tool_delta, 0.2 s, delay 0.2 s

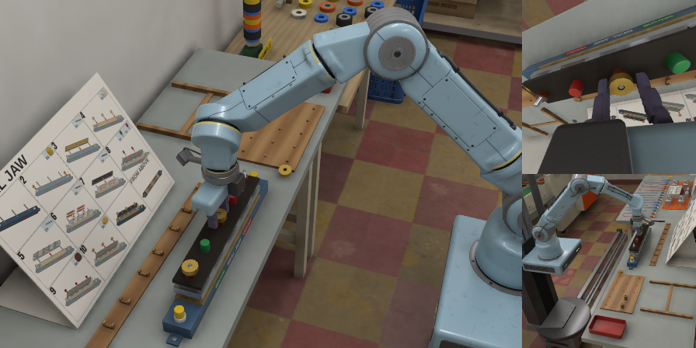R -77 891 916, 0 100 0, -43 0 -90, 34. Base. Camera 1003, 0 66 75, 100 0 0

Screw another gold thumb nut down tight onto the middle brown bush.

R507503500500500565484 B500500500
